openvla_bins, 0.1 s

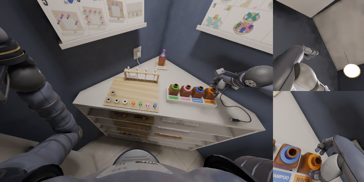R 442 -10 534, 1 62 79, 36 -74 57, 48, tips 15 15 125, 24 78 126, 6 78 125, -10 41 62, -21 39 56. L -232 -189 95, 62 -71 -33, 67 25 70, 96, tips 15 12 123, 21 -106 124, 4 -106 125, -13 -107 122, -28 -104 102. Camera 1392, 0 -62 -78

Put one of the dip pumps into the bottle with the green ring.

121 120 123 128 128 128 127 128 128 128 128 128 128 128 128 128 128 128 128 128 128 128 128 128 128 128 128 128 255 128 128 128 128 128 128 128 128 128 128 128 128 128 128 128
